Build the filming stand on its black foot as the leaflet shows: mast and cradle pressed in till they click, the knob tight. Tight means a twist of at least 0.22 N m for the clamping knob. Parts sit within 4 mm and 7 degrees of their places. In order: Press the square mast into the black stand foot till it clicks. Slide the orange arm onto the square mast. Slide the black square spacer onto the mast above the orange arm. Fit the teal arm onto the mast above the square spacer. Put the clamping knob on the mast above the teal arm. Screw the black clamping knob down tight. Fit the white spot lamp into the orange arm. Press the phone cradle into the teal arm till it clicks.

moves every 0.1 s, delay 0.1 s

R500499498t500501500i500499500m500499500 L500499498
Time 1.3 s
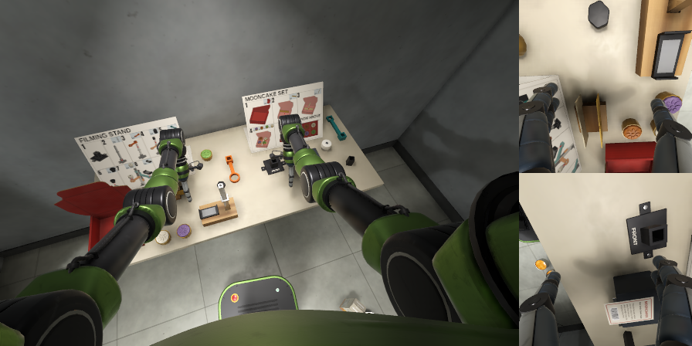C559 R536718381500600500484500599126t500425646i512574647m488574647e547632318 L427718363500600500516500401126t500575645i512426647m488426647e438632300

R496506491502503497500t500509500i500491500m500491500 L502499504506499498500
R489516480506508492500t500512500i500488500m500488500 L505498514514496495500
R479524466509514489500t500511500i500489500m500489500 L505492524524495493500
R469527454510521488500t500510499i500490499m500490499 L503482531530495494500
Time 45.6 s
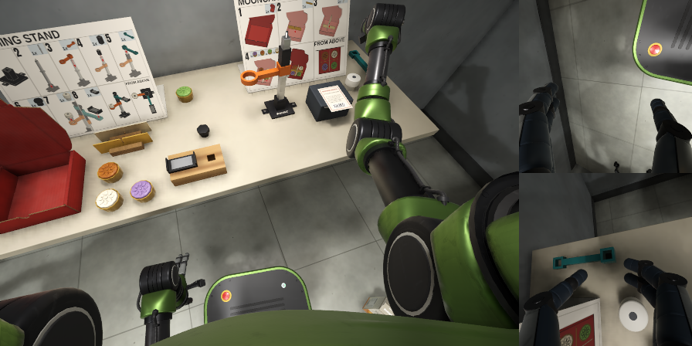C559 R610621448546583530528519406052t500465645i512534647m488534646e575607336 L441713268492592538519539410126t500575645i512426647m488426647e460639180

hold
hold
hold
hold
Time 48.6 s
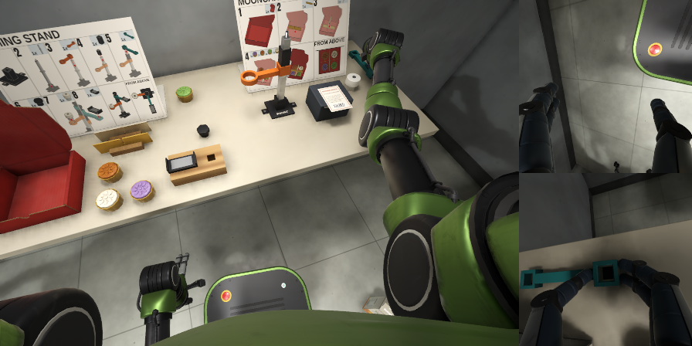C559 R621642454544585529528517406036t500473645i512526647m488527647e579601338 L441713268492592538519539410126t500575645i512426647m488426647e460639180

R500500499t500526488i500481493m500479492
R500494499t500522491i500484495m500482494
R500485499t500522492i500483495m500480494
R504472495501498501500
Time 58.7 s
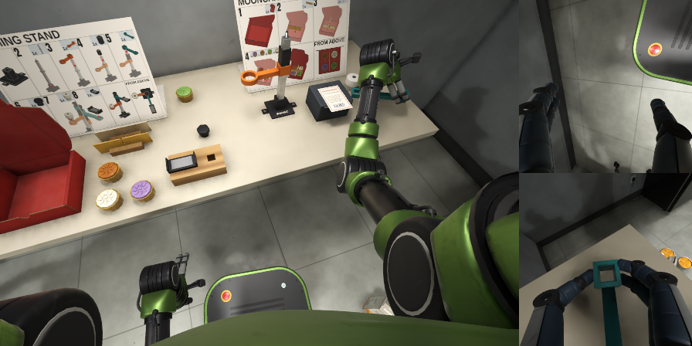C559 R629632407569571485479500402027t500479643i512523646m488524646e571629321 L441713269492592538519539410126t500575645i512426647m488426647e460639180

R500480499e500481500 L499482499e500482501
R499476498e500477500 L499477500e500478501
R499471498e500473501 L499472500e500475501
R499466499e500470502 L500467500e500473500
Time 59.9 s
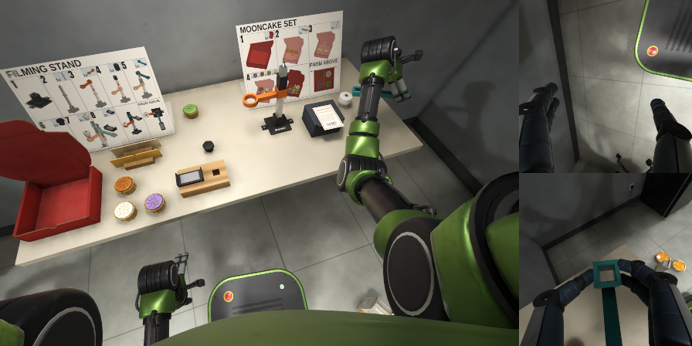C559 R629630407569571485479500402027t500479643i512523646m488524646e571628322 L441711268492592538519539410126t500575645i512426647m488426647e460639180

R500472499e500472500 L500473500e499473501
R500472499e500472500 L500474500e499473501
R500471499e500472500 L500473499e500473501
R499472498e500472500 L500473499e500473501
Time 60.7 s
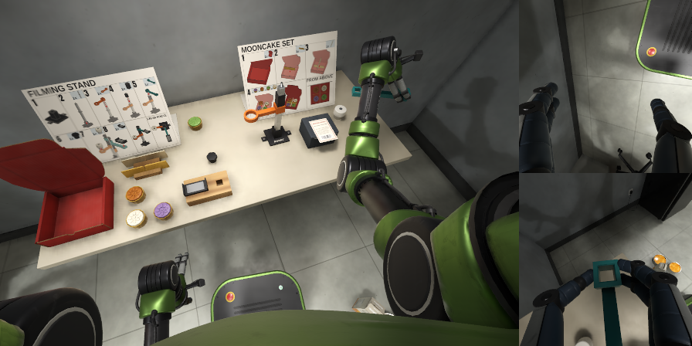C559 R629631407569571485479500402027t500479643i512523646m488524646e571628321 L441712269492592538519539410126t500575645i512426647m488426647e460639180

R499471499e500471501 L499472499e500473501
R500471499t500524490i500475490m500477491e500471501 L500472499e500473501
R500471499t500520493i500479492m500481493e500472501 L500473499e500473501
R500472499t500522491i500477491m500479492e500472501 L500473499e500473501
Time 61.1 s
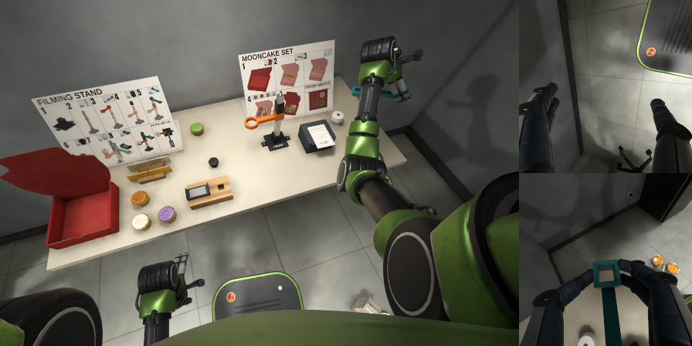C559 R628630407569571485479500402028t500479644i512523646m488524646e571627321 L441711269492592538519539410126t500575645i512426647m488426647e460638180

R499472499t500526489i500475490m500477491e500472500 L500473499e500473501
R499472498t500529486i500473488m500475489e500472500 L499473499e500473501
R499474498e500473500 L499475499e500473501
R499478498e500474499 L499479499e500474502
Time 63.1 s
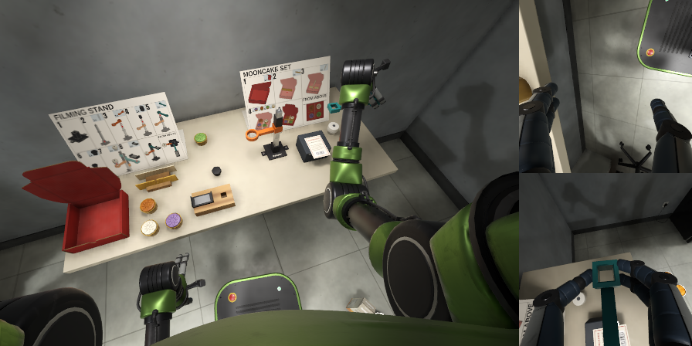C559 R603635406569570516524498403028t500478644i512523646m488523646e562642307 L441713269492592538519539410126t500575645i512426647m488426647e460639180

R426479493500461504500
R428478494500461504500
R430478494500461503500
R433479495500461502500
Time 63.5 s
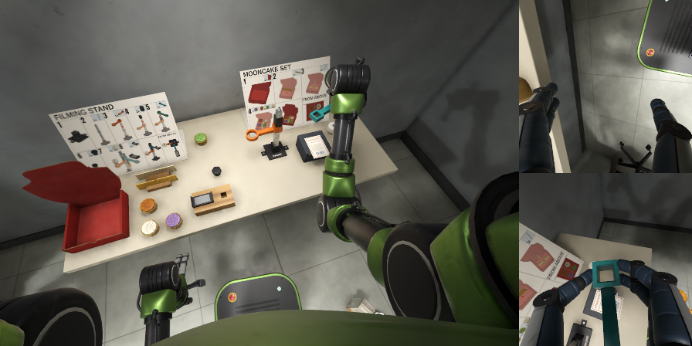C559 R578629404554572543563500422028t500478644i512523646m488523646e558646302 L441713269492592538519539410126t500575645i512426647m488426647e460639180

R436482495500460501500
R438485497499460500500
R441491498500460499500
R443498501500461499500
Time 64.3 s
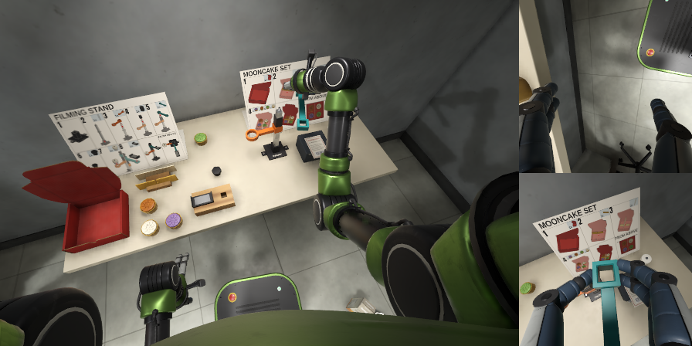C559 R537626405502572569600498498028t500478644i512523646m488523646e556644304 L441713269492592538519539410126t500575645i512426647m488426647e460639180

R466537502502476502500
R480533500501486502500
R492522499
Rt500524490i500477491m500479492
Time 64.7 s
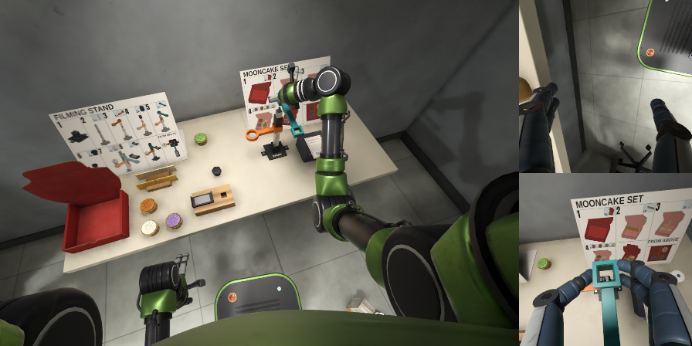C559 R525636406482571568596499527028t500478644i512523646m488523646e555646302 L441713269492592538519539410126t500575645i512426647m488426647e460639180

Rt500519493i500481493m500483494
hold
hold
hold
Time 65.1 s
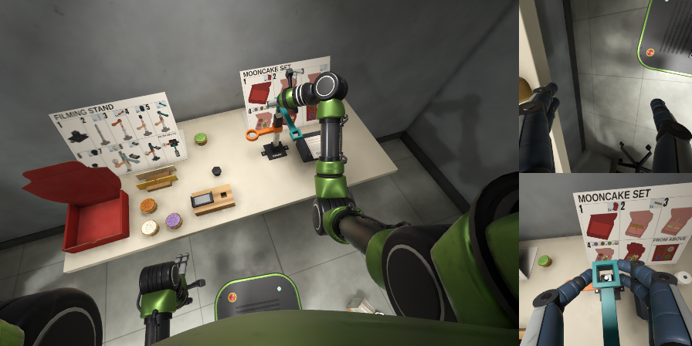C559 R524640406479571567595500530028t500478644i512523646m488523646e555646301 L441713269492592538519539410126t500575645i512426647m488426647e460639180

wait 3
R500504499498500499500
R500510499497501499500
R499515500497501499500
R499516499
R500515499
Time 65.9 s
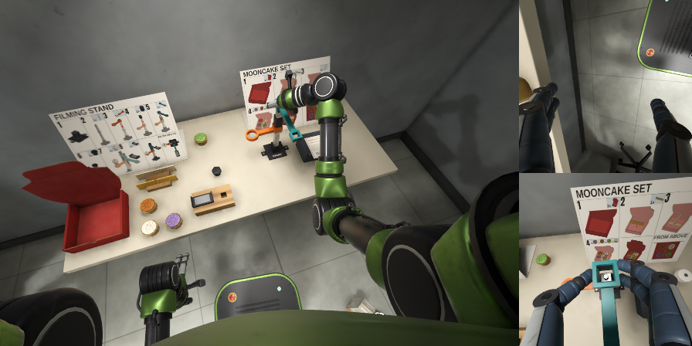C559 R524643406480573566596500530028t500478644i512523646m488523646e555646301 L441713269492592538519539410126t500575645i512426647m488426647e460639180

R500512498
R500508499
R500504499
hold
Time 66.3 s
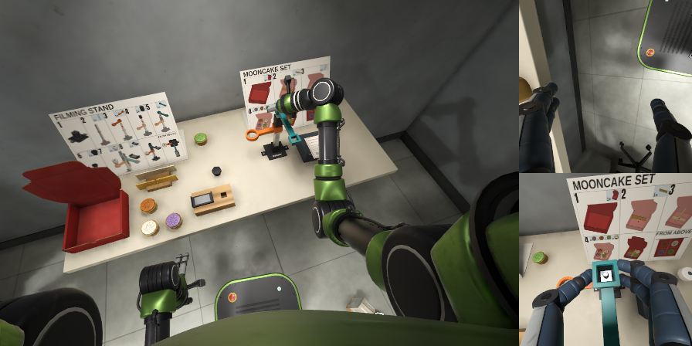C559 R523647406480573565596500529028t500478644i512523646m488523646e555647299 L441713269492592538519539410126t500575645i512426647m488426647e460639180

hold
hold
R500506499
R500512499
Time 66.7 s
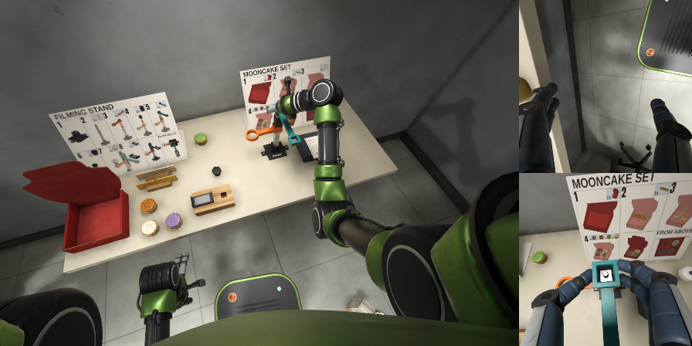C559 R523648406480573565596500529028t500478644i512523646m488523646e555647299 L441713269492592538519539410126t500575645i512426647m488426647e460639180

R501514499
R501512498
hold
hold
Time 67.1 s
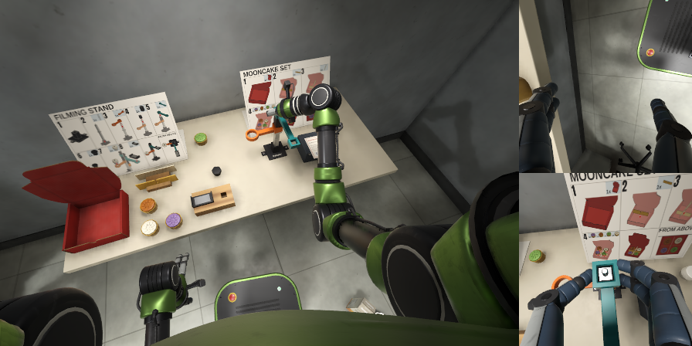C559 R524652406480573565596500529028t500478644i512523646m488523646e555648297 L441713269492592538519539410126t500575645i512426647m488426647e460639180

R500501499
hold
hold
hold
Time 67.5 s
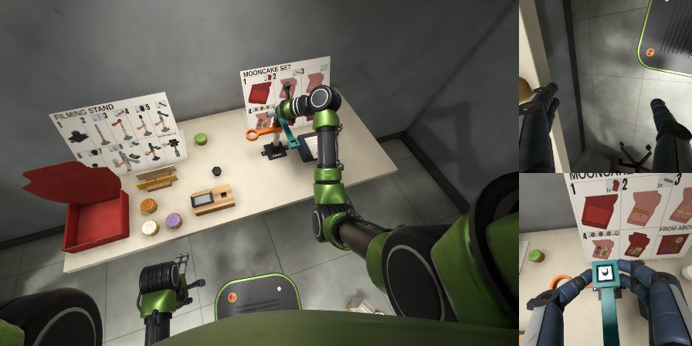C559 R523653406480573565596500529028t500478644i512523646m488523646e555648297 L441713269492592538519539410126t500575645i512426647m488426647e460639180

Rt500510497i500490497m500491497
Rt500501500i500499500m500499500
Rt500499500i500501500m500502500
Rt500498500i500503500m500503500
Rt500497500i500503500m500503500
Ri500503500
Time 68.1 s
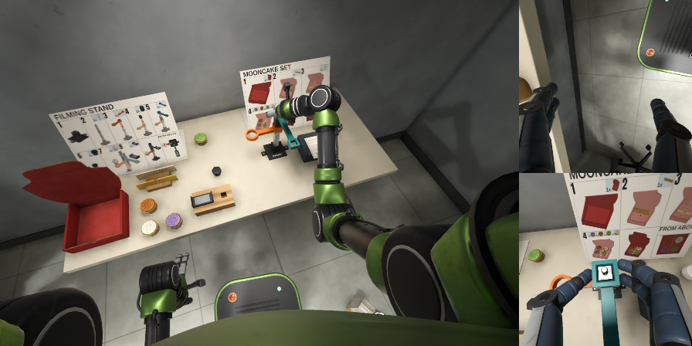C559 R523653406480573565596500529034t500475645i512525646m488525646e555648297 L441713269492592538519539410126t500575645i512426647m488426647e460639180

hold
Rt500498500i500502500m500501500
R501493495t500494500i500506500m500506500
R503483489t500494501m500506501
R502472481500501499500t500495501
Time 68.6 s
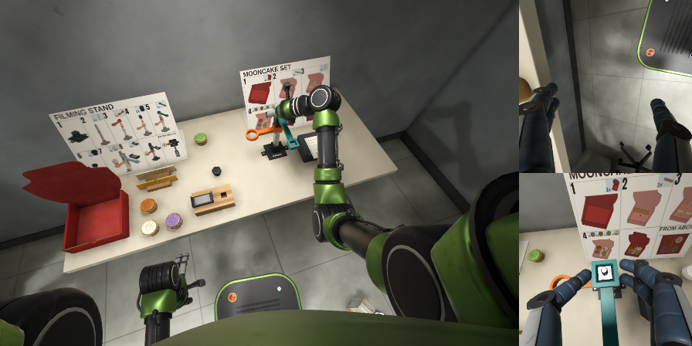C559 R523653406480573565596500529040t500471645i512529646m488528646e555648297 L441713269492592538519539410126t500575645i512426647m488426647e460639180

R496467473499503497500
R482469465498507494500t500494500i500505501m500505500
R464477459497512491500m500505500
R448487455495515489500i500504500
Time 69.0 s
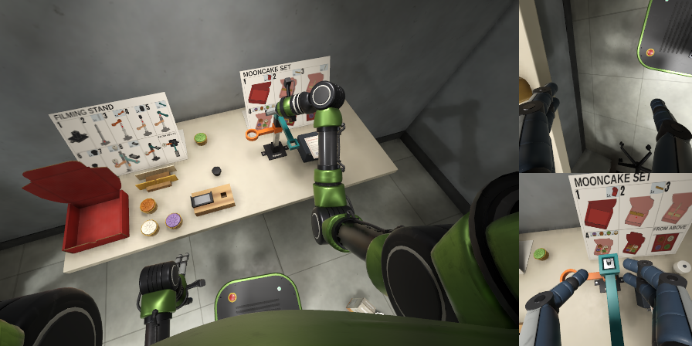C559 R522644399484574565596497526051t500465646i512534646m488533647e554649295 L441713269492592538519539410126t500575645i512426647m488426647e460639180

R439497455494515489500
R437509460491511491500
R438523466489505494500
R442536475487498497500
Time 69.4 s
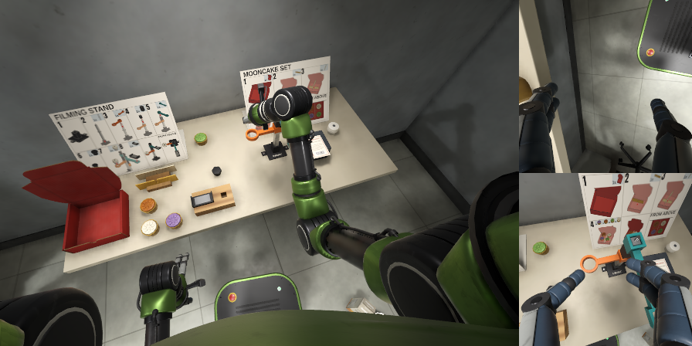C559 R505642385503579561598487512059t500462645i512537646m488537647e544650291 L441713269492592538519539410126t500575645i512426647m488426647e460640180

R447547482486491499500
R451554488485486501500
R453558492484484502500
R454560494484483502500
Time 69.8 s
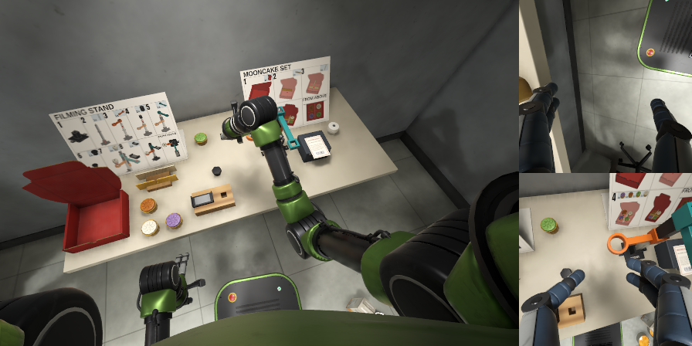C559 R487656378503587549597486520059t500462645i512537646m488537647e538649290 L441713269492592538519539410126t500575645i512426647m488426647e460639180

R454560494484482502500
R455560494484481501500
R455559495484481501500
R459554495486482500500
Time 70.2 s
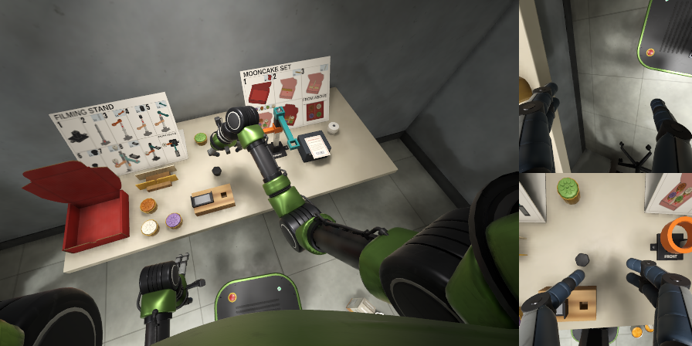C559 R472676376494595531591492540059t500462645i512537646m488537647e533646294 L441713269492592538519539410126t500575645i512426647m488426647e460639180

R466545496488485499500
R476531497492490500500
hold
R495506498
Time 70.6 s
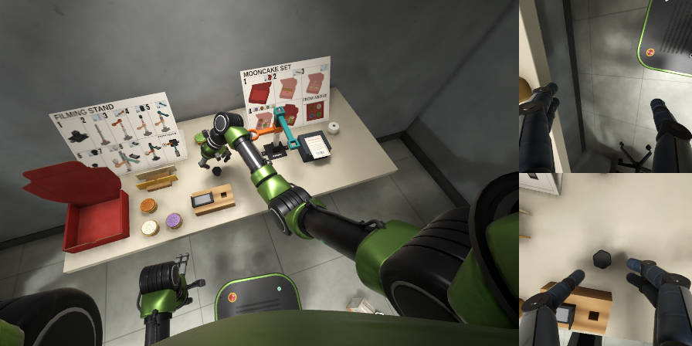C559 R459692374491598516583498556059t500462645i512537646m488537647e526638303 L441713269492592538519539410126t500575645i512426647m488426647e460639180

R500500499500499500500
hold
hold
R500509500
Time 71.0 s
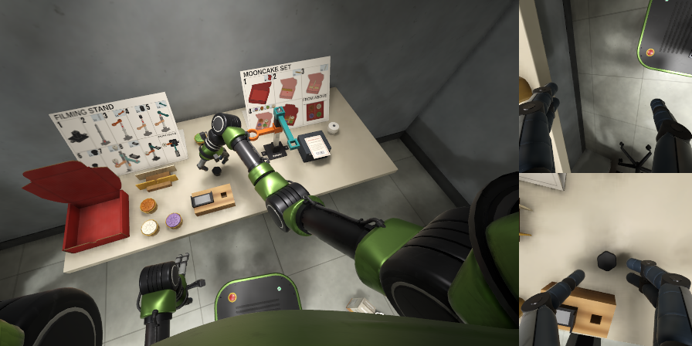C559 R458693374491599514582499558059t500462645i512537646m488537647e525637304 L441713269492592538519539410126t500575645i512426647m488426647e460639180

R500519500
R500527501
R500529501
R501529501
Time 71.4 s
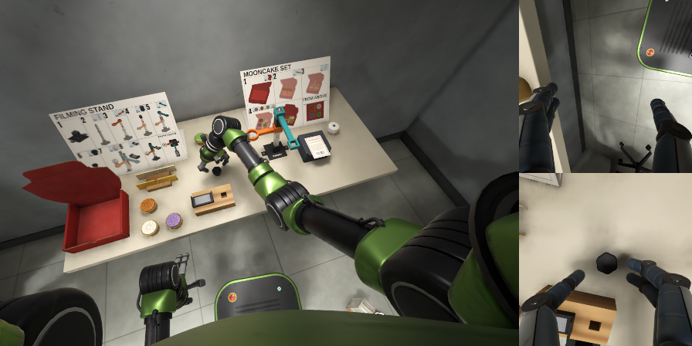C559 R458698374491599514582499558059t500462645i512537646m488537647e524637304 L441713269492592538519539410126t500575645i512426647m488426647e460639180

R501527500
R501518500
hold
hold
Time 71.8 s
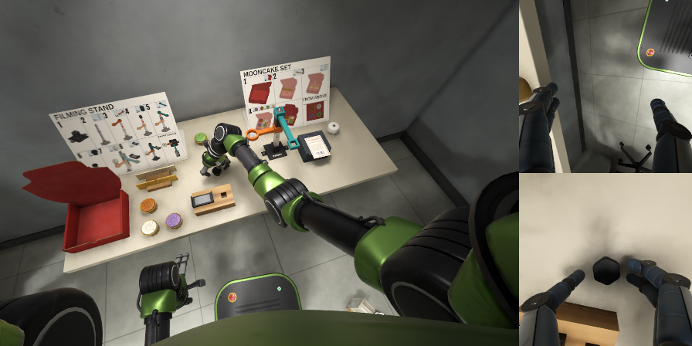C559 R458707375491599514582499558059t500462645i512537646m488537647e523635306 L441713269492592538519539410126t500575645i512426647m488426647e460639180

hold
hold
Rt500508500i500492500m500492500
Rt500512500i500488500m500488500
Rt500512500i500488500m500488500
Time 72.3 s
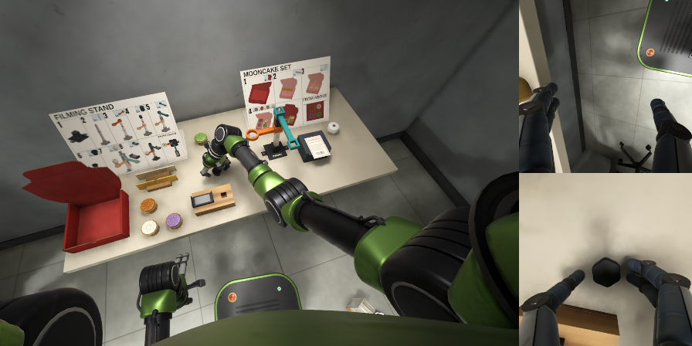C559 R458708375491599514582499558059t500462645i512537646m488537647e523635306 L441713269492592538519539410126t500575645i512426647m488426647e460639180

Rt500504500i500497500m500497500
Rt500510497i500493498m500492498
Rt500503500i500497500m500496500
Rt500499500i500500501m500496500
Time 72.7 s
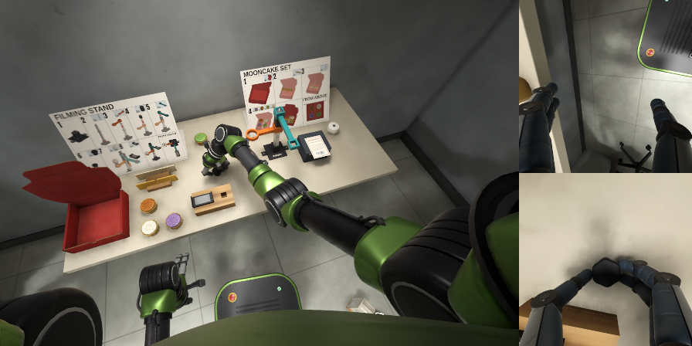C559 R458708375491599514582499558035t500474645i512526646m488526647e523635306 L441713269492592538519539410126t500575645i512426647m488426647e460639180

Rt500512496i500491498m500490497
Rt500526489i500481493m500481493
Rt500526489i500481493
R500495500t500523491i500482494
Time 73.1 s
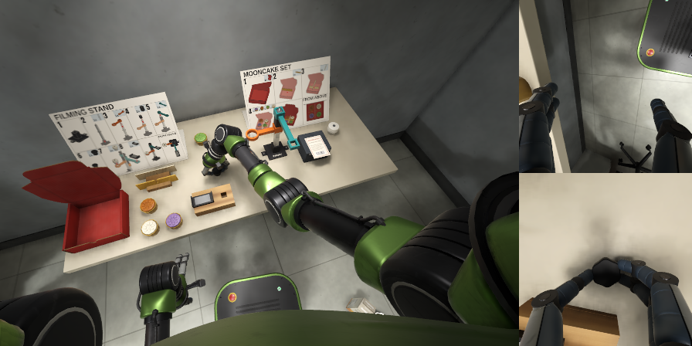C559 R458708375491599514582499558031t500476644i512525646m488523646e523635306 L441713269492592538519539410126t500575645i512426647m488426647e460639180

R500486500i500481494m500481493
R502473500500501501500t500523491
R506460500501503501500t500524490i500480493m500480493
R514449503502508501500t500525490
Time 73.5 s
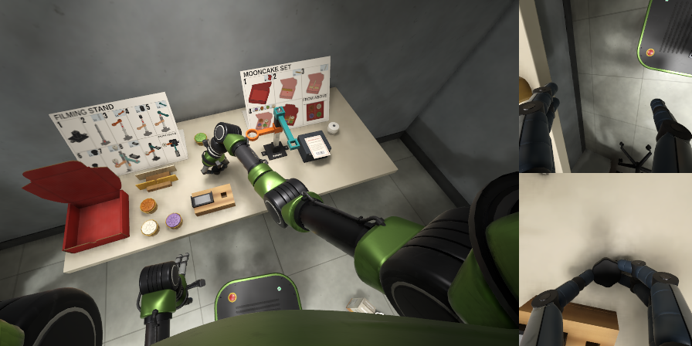C559 R458706375491599514582499558030t500477644i512524646m488523646e524636306 L441713269492592538519539410126t500575645i512426647m488426647e460639180

R525440507504514501500t500526489i500478492m500478492
R534436510505520501500t500529486i500475491m500475490
R539434511506523501500t500532485i500473490m500473489
R541433512507525500500
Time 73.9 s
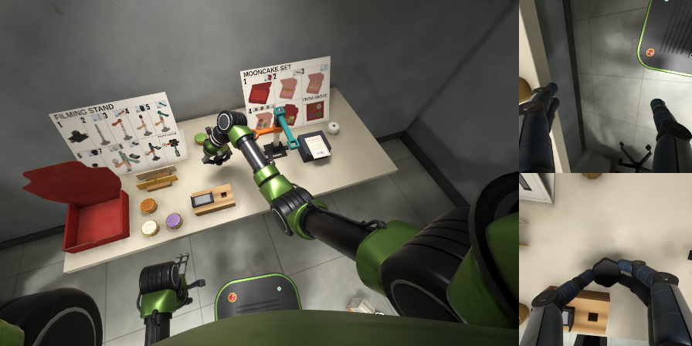C559 R464687377491598519588499547029t500477644i512524646m488523646e529641301 L441713269492592538519539410126t500575645i512426647m488426647e460639180

R541433512507525500500t500531485
R541433513507525499500
R541433513507525499500
R541434513507525498500
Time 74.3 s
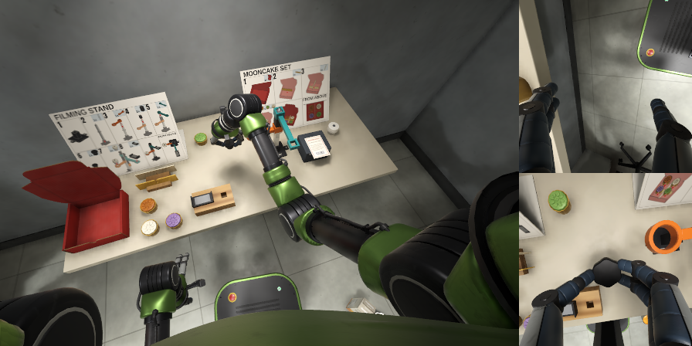C559 R477665382498596528598496520029t500478644i512524646m488523646e533644299 L441713269492592538519539410126t500575645i512426647m488426647e460639180

R542434514506525498500
R545437517504525498500
R549442521502526499500
R554454527498525500500
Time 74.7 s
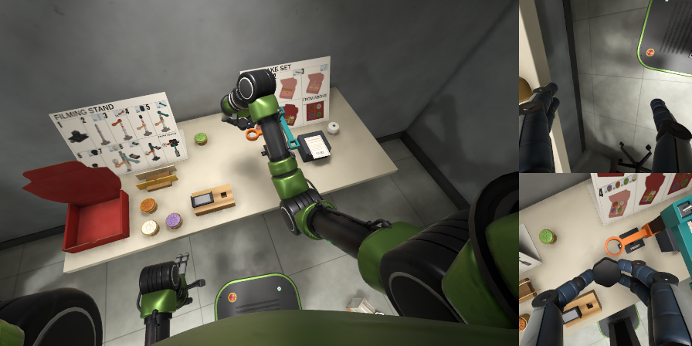C559 R491644387508594534600494492029t500478644i512524646m488523646e534641303 L441713269492592538519539410126t500575645i512426647m488426647e460639180

R559468534494524503500
R562483538490521506500
R561496540488518508500
R552507534489514508500
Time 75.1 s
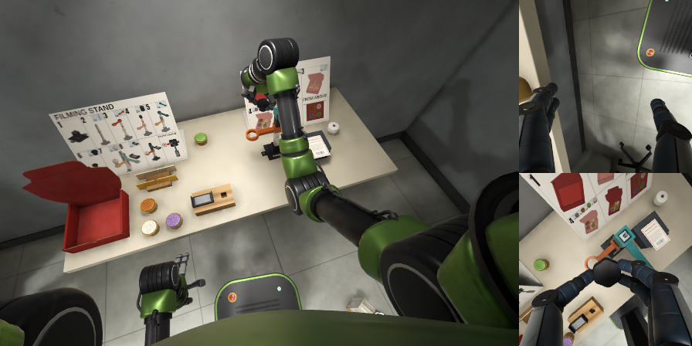C559 R509632397514596526594496466029t500478644i512524646m488523646e538634314 L441713269492592538519539410126t500575645i512426647m488426647e460639180

R535516523493509506500
R519518511496505504500
hold
R502505500
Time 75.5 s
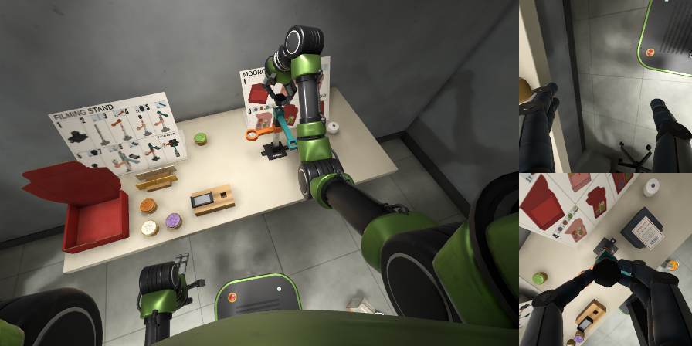C559 R522636406509599514589498454029t500478644i512524646m488523646e545630320 L441713268492592538519539410126t500575645i512426647m488426647e460639180

hold
hold
hold
hold
